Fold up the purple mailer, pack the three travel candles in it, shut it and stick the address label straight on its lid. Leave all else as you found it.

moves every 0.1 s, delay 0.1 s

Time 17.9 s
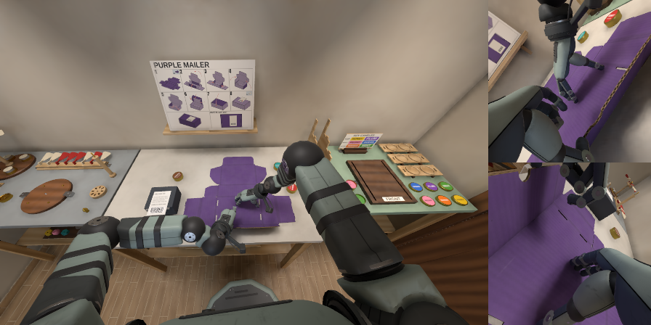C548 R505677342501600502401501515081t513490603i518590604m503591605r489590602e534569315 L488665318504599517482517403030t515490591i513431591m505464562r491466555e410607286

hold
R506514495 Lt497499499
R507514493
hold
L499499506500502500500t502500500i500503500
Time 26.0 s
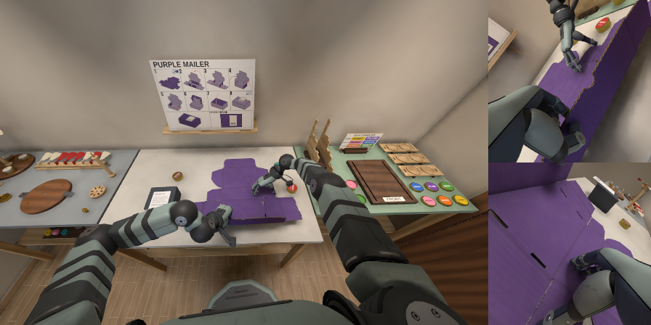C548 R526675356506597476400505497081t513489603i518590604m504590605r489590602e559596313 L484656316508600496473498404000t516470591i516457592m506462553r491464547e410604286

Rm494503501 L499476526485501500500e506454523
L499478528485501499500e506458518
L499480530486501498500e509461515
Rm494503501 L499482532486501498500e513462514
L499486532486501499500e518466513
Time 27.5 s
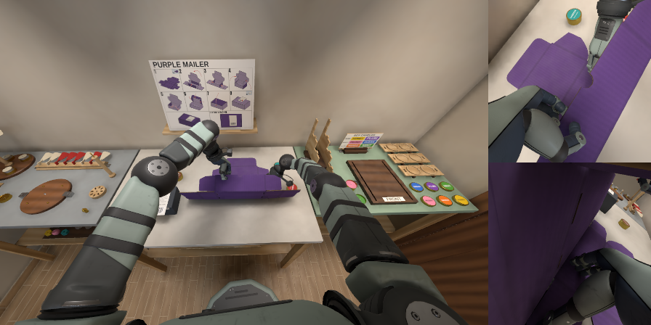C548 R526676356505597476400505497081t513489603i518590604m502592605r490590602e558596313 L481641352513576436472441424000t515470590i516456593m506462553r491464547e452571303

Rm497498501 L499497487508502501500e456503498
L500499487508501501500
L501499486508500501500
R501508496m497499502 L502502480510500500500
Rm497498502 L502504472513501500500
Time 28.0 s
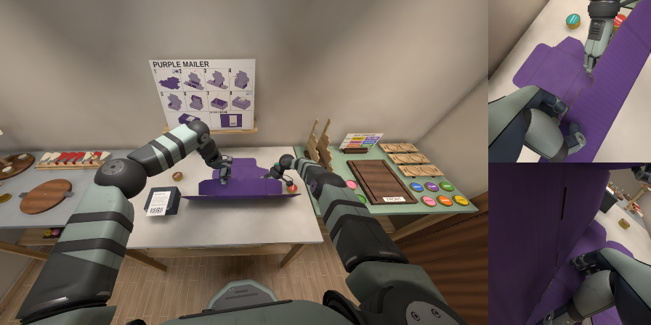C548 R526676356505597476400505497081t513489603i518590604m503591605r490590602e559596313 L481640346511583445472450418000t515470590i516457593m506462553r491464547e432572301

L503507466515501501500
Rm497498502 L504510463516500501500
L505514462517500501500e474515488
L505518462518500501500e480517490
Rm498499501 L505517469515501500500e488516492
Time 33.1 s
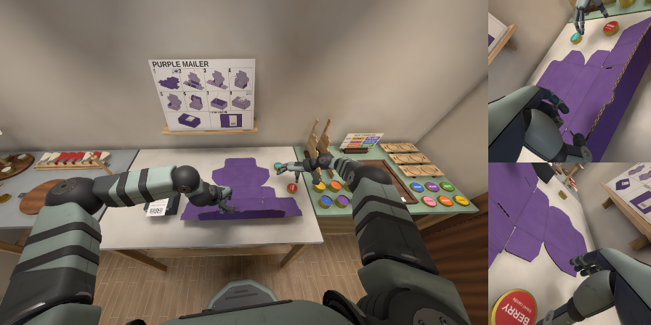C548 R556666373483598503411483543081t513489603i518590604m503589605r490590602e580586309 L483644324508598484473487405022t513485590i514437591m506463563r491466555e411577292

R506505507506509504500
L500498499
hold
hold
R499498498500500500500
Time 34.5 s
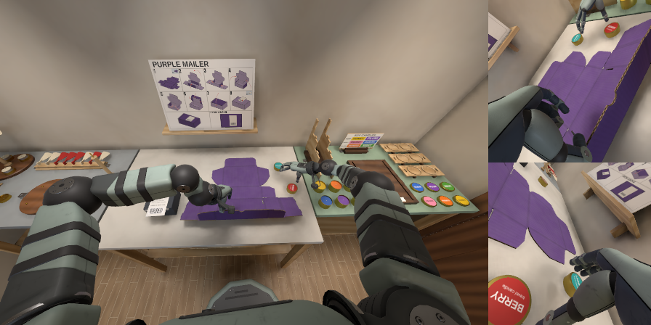C548 R559668377478597514419474552081t513489603i518590604m503589605r490590602e583589308 L483643324508598484473487405024t514485592i513435595m505463565r491467556e411576292

Lt501521512i503480510m498463539r498478542
Lt501521506i504485505m499452531r498454542
Lt498513501m500464514r497446523
Lt498506499i502496499m500481501r500469506
Lm500490499r500484498
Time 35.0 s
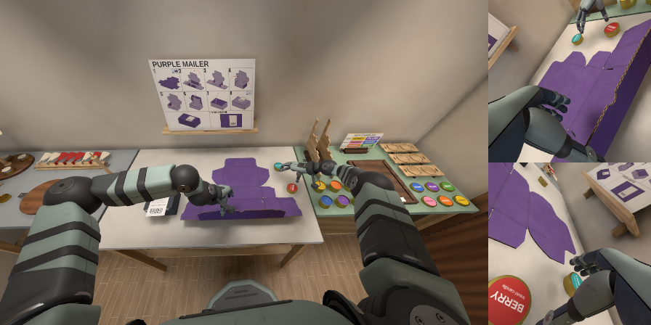C548 R559668377478597514419474552081t513489603i518590604m503589605r490590602e583589308 L483643324508598484473487405081t514509604i517413605m503417606r489417604e411576292

Lr501493498
hold
Rt504503501i500502499m500501500
Rt528520502i501508496m500507499r500503499
Rt548545491i503521488m500518496r499512496
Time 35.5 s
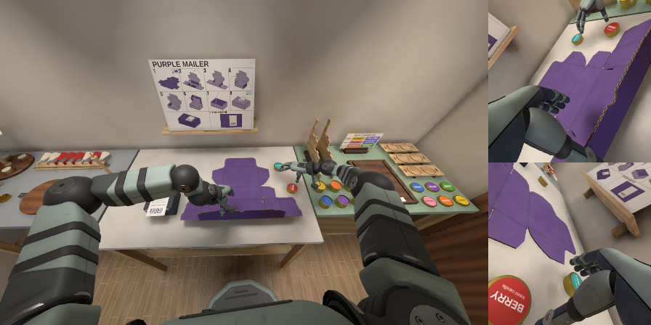C548 R559668377478597514419474552081t516491604i518590604m503590605r490590602e583589308 L483643324508598484473487405081t513510603i518411604m503410605r490410602e411576292

Rt544567474i504525482m501527491r497522489
Rt513574461i504521482m501526487r497522487
Rt489556467i502513486m501520486r497518486
Ri501506493m500512489
Rt489512492i501503496r499506494
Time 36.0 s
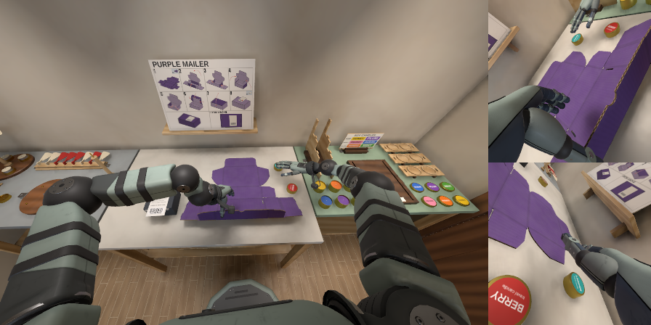C548 R559668377478597514419474552028t554582565i522618584m504627588r486619585e583589308 L483643324508598484473487405081t513510603i518411604m503410605r490410602e411576292

Rt494505497
Rt495503499 L502503498497500502500t500497501i500503501m500504500r500504500
L506508498490501504500t500496501i500506502m500502500
R499499498 L509512498484501506500t500487503i500510503m500504501e529493513
R499499498e499504500 L510514497481501507500t500499500i500501500m500502500e534485515
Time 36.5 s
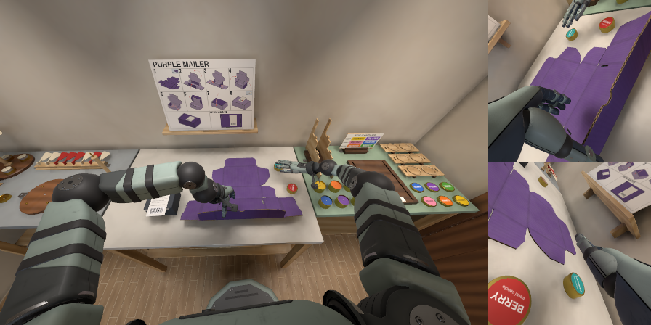C548 R559668377478597514419474552024t547587562i522618585m504629586r485622582e583589308 L485646324503596472473474407078t513505605i518417606m503413605r490414602e417576296

L509517494484501506500e532489512
L506522489490500504500i500496499
L502527484497500502500
L500529481503500501500
L500527481507500500500
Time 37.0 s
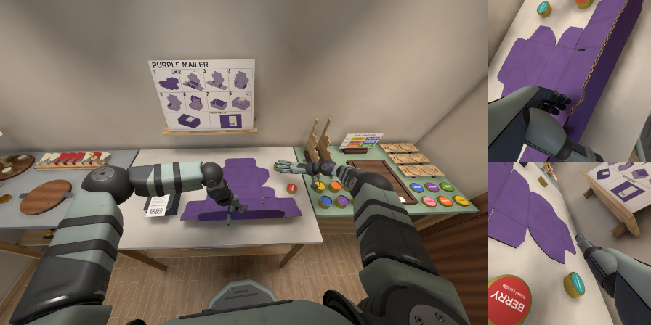C548 R558669377478597514419474552024t547587562i522618585m504629586r485622582e582590307 L488659317496591458475459412080t513507604i518414605m503415605r490414602e426577299

L500524482510500500500
L500522484512500500500
L500521487512500500500
L500519490510500500500e502520497
L499516492508500500500e501518497
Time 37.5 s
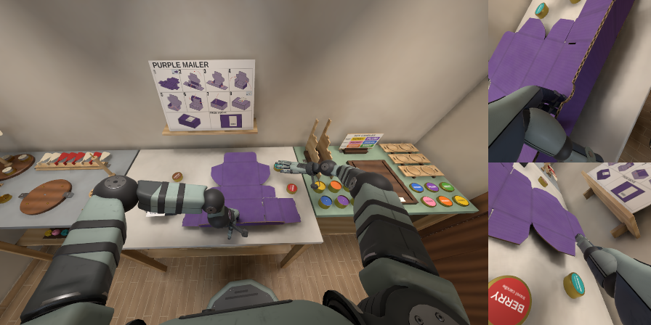C548 R559669377478596514419474552024t547587562i522618585m504629586r485622582e582590308 L488670312496597475475474407080t513507604i518414605m503415605r490414602e426583298

L499515494506500500500
L499513496505500500500
L499510496
hold
Lm500499501
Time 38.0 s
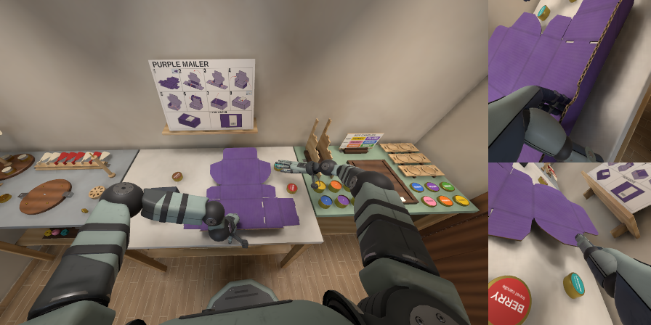C548 R559668377478596514419474552024t547587562i522618585m504629586r485622582e582589308 L488675310495599484475483405080t513507604i518414605m503415604r490414602e426589298

L499503498499500501500
hold
hold
Lm500498501
R497504500502502498500
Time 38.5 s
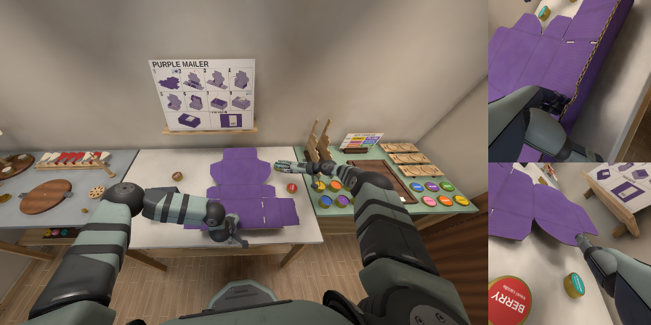C548 R558668377478596514419474552024t547587562i522618585m504629586r485622582e582589308 L488675310495599485475484405080t513507604i518414605m503416605r490414602e427589298

R494513501506505496500 L499504498m500498502
R492520502509508494500 L499505498498500500500m500497502
R493523503509509493500 L499506497
R493522504509508492500 L498507497
R494523503509508492500 L498508497m501495501
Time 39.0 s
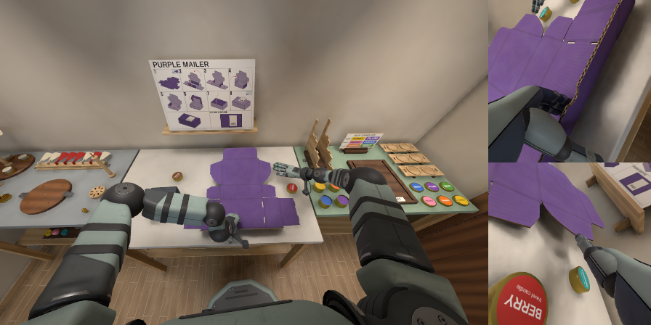C548 R556676379488595527423474558024t547587562i522618585m504629586r485622582e578587311 L489675311495599486475485404079t513507604i518414605m503416606r490414602e427590298

R488518502508507494500
R477510501 Lm501494500
R469503499 Lm501493500
R467499498
R471494497497498503500 Lm501492501
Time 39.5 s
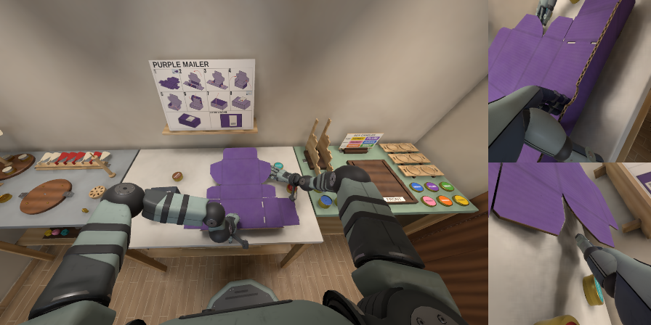C548 R545683380497593536426474562024t547587562i522618585m504629586r485622582e569587313 L489675311496599487475486404079t513507604i518414605m503417605r490414602e427590298

R479486494492496507500
R487481492488493509500i500503496 Lm501492501
R492478490487491510500i500503495 Lm501491501
R495477488489490508500i500503495
R497475485494491504500i500503495
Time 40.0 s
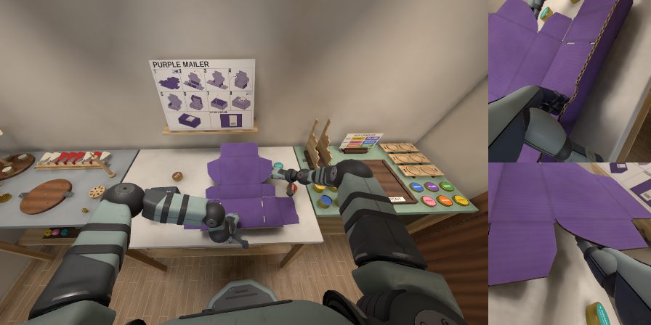C548 R538675376482596519423474558024t546587562i522619584m504629586r485622582e569584314 L489675311496599487475486404079t513507604i518414605m503416605r490414602e427590298

R499476481498491501500i500500499 L499508497m501491500
R499477478499492500500
R500481475499493500500t501500500 Lm501490500
R500486472500493500500i500503496
R500491470500492500500 Lm501490500
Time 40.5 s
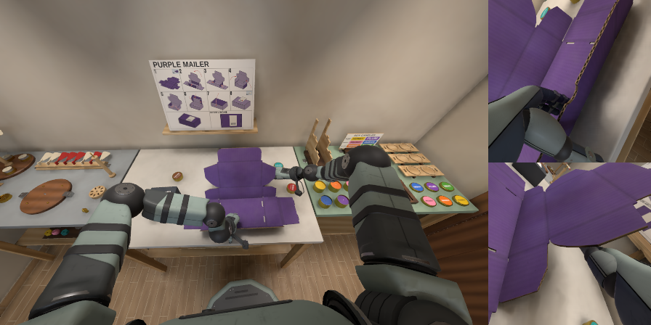C548 R538664364477597513415474546023t546588563i522617586m504629586r485622582e572569314 L489675311496599487475486404079t513507604i518414605m503416605r490414602e427590298

R499495468500492500500 Lm501489500
R499500468499494500500t502499500
R499505469 Lm502489500
R499512471
R497519476t504499499 Lm502488500
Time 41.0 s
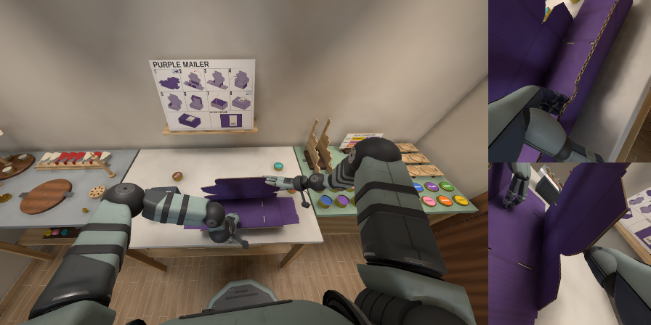C548 R537664349476596510412474539023t545588563i522618585m504629586r485622582e572565313 L489675311496599487475486404080t513507604i518414605m503415605r490414602e427590298

R495526480
R494528485
R495523490
R498512496
R502497503t503498502 Lm502488500
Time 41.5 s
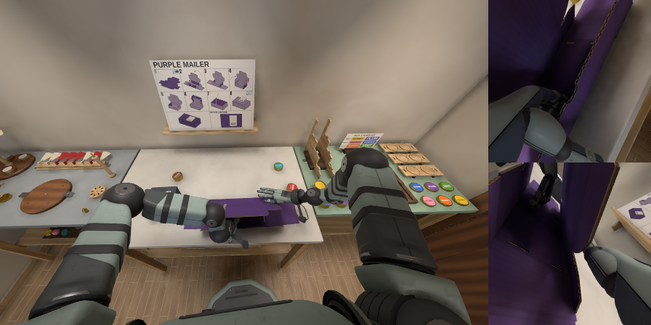C548 R535675341475596510412473539022t545589560i522618585m504629586r485622582e572574314 L489675311495599487475486404080t513507604i518414605m503415605r490414602e427590298

R508480511
R510470521t504497502
R507470530t503498502
R503479538501502500500
R501491542501505500500t501499501 Lm502487499
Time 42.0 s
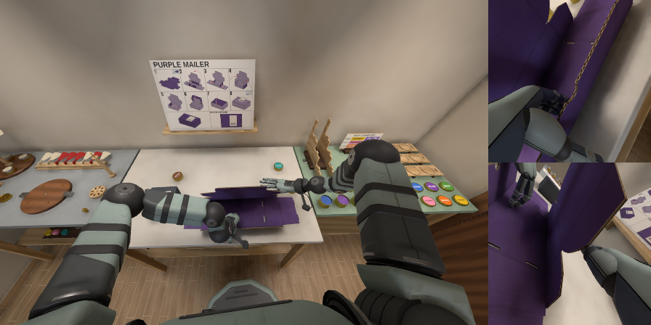C548 R538664351476597510412474539025t549586563i522618584m504629586r485622582e573566314 L489675312496599487475486404080t513507604i518414605m503415606r490414602e427590299

R503502542500508500500
R507510540500509500500t499501500
R516513532500508500500t499501499
R529512520500506500500t498501499
R539508512t498501499
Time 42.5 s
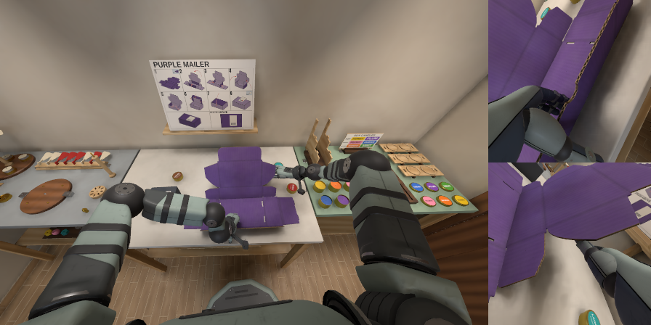C548 R545667371478597513418474551025t548587563i522618584m504629586r485622582e576577313 L489675311496599487475486404080t513507604i518414605m504415605r490414602e427590298

R543505507501502500500
R535503504
R518502502
Ri501500500 Lm502486498
hold
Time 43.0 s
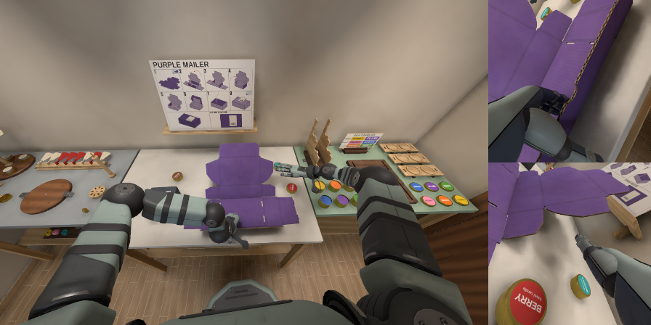C548 R558669373478596514419474552024t547587563i522618584m504629586r485622582e583585310 L489675311495599487475486404080t513507604i518414605m503415605r490414602e427590299

hold
Ri500500499
hold
R500501501
Ri500504495
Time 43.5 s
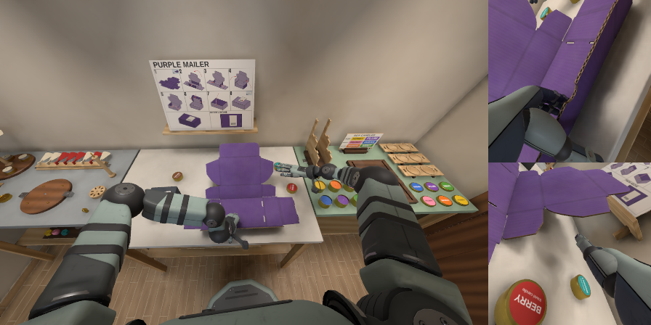C548 R558669373478597514419474552023t547587563i522616587m504629586r485622582e583585310 L489675311495599487475486404080t513507604i518414605m503414605r490414602e427590299

hold
R500499501
hold
R500500499
R503501491498495496500
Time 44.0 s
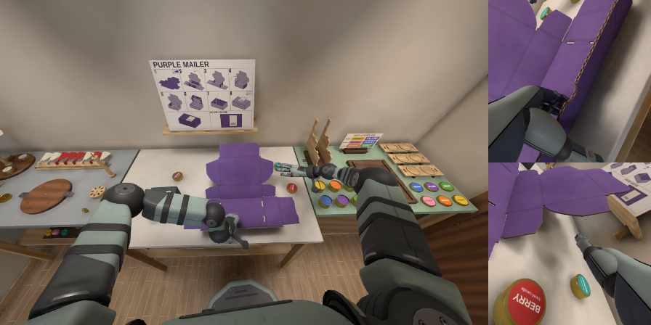C548 R559669373478597514419474552024t547587563i522618585m504629586r485622582e583585310 L489675311495599487475486404080t513507604i518414605m503414605r490414602e427590299

R506500481496489491500 L499509498
R507500475494486488500
R508500474494486487500
R507507478494487489500 Lm501486499
R505514482495489491500
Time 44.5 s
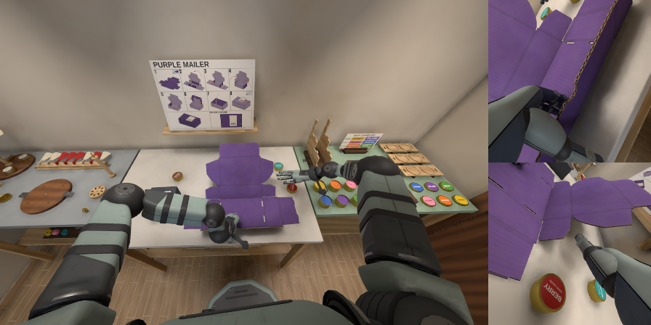C548 R563669363493600504407492536024t547587563i522618585m504629586r485622582e580578312 L489675311496599487475486404080t513507604i518414605m503414605r490414602e427590299

R498521490497494494500
R490522498
R483516500
R480508499
R485501492 Lm502486500
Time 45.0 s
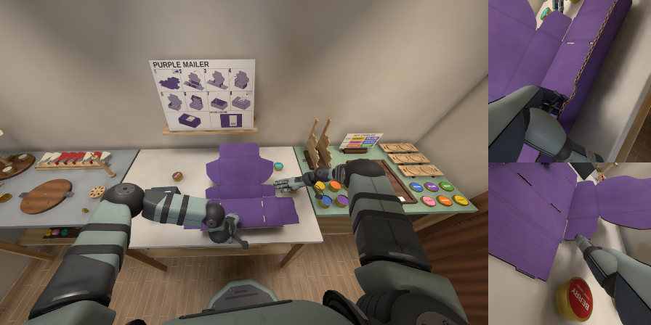C548 R559678359500600500404500529024t547587563i522618585m504629586r485622582e575582313 L489675311495599487475486404080t513507604i518414605m503414605r490414602e427590298

R494498483
R500497478
R501498477500499501500i501503496
R496497479501496504500
R491496481502492507500i502503495
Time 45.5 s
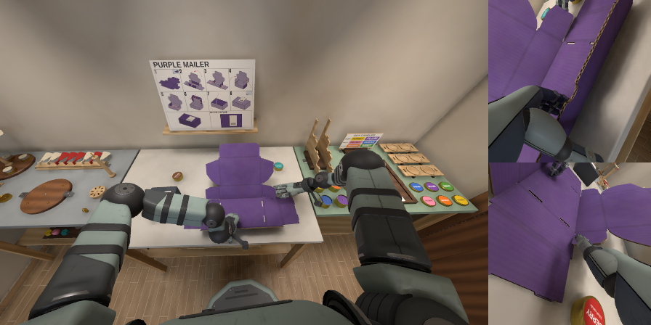C548 R556677349498600501404497528024t547587563i521618584m504629586r485622582e571574315 L489675312496599488475487404080t513507604i518414605m503415606r490414602e427590299

R487496484502490509500i502503495 Lm501485498
R484498486501490509500i502503495
R484498486501492507500i502503494
R485498484501495505500i502503494
R484499484500497503500i502502495
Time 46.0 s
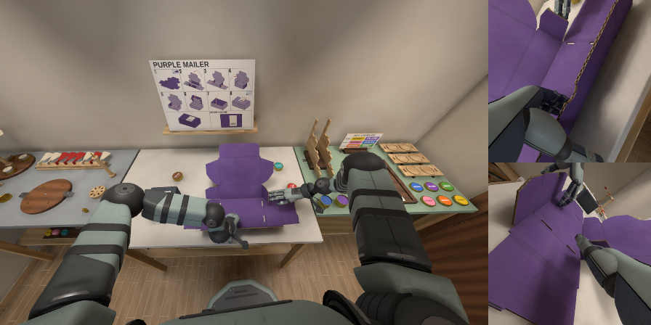C548 R548676341484599503402484514025t547587563i523620582m503628586r485622582e572576314 L489675311496599487475487404080t513507604i518414605m503415606r490414602e427590299

R482501487500498502500i500500499 Lm502485498
R480503490i499499500
R479504493i499500501m501501499
R477503496m501501499
R480502499 Lm502485498
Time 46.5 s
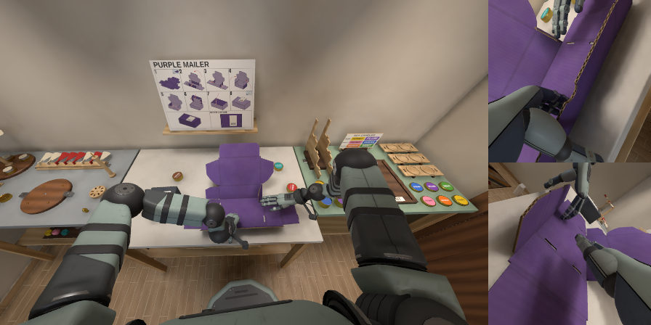C548 R540677336482598502402482512025t547587563i523621581m503629586r485622582e567575316 L489675312496599487475487404080t513507604i518414605m503414605r490414602e427590299

R501502496
R527503491r500501499
R543504488
R545504487 Lm501485498
R541504484r500499500
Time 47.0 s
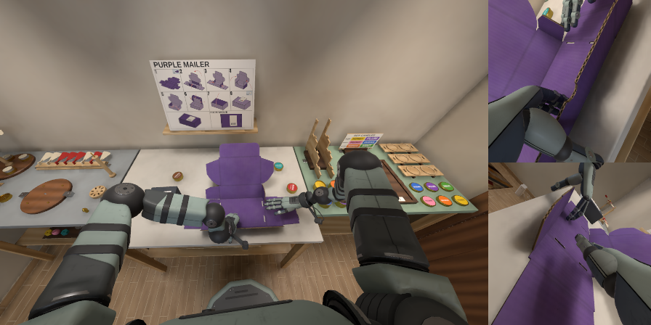C548 R550678331482598502402482512026t547587563i523621581m504629585r485623581e573577314 L489675311495599487475487404080t513507604i518414605m503414605r490414602e427590299

R538504481
R536504479e531503488
R534504477e531502487
R522503471e520500491
R508504464 Lm501486498
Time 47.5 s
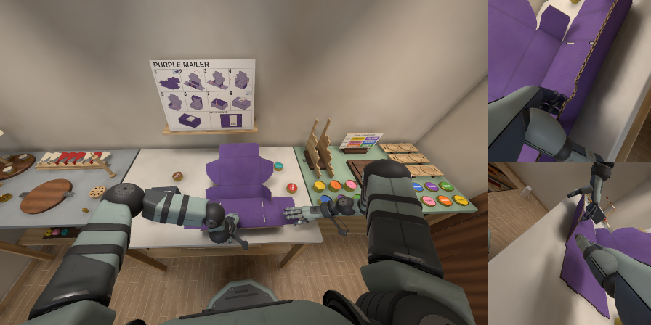C548 R567680322482598503402482512026t547587563i523621581m504629585r485621582e585578310 L489675312495599487475487404080t513507604i518414605m503414605r490414602e427590299

R499504461
R496504460e508500496
R491504466e505499497
R485503474e499499500
R479502486e490501505
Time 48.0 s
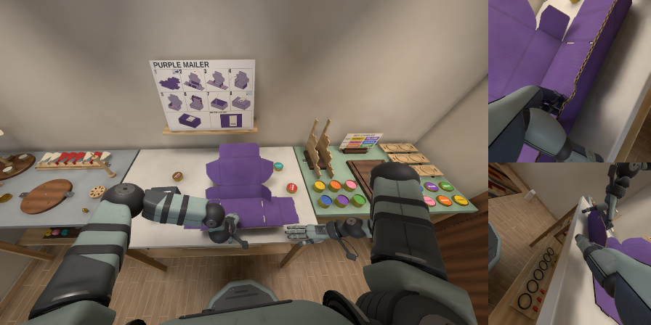C548 R564682301482598503402482512026t547587563i523621581m504629585r485621581e588579308 L488675312495599487475486404080t513507604i518414605m503414605r490414602e426590299

R476500497e486499507
R483500501e490499505
R493500501
hold
hold
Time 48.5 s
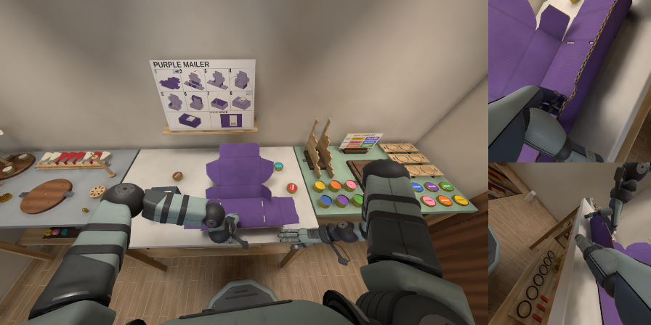C548 R558682300483598502402482512026t547587563i523621581m504629585r485621581e585578310 L489675311496599487475486404080t513507604i518414605m503414605r490414602e427590299

R499499510
R499498520
R498498525 Lm502486499
R498498524
R495496523r499501500
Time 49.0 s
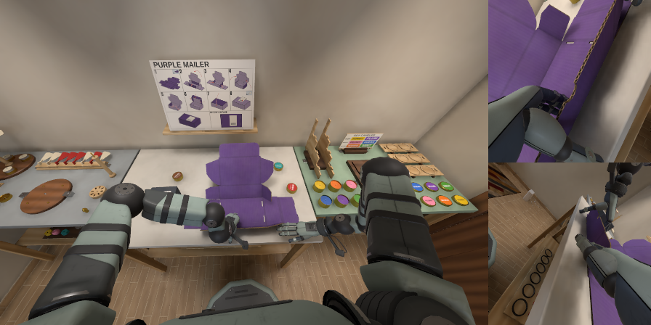C548 R557681308482598502402482512026t547587563i523621581m504629585r486621581e583577311 L489675312496599487475486404080t513507604i518414605m503414605r490414602e427590299

R491493522
R487492520r498500500 Lm501487500
R485493518r498500499
R484495517r497501499
R484496518m499500500r499501499
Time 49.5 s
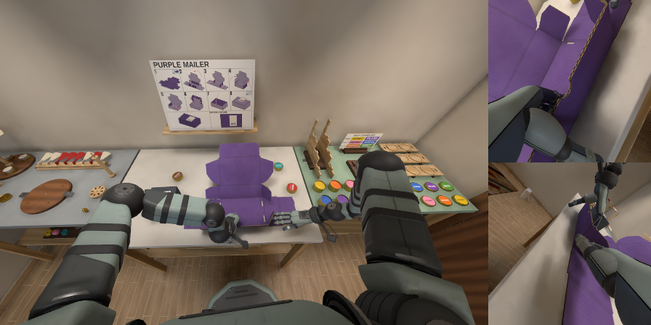C548 R552678318482598502402482512025t547587563i523621581m505629586r485621582e579573312 L489675312496599487475487404080t513507604i518414605m503414605r490414602e427590299

R484497519
R483499518m498501499
R482502516r501500500
R481504513 Lm502486499
R480503507
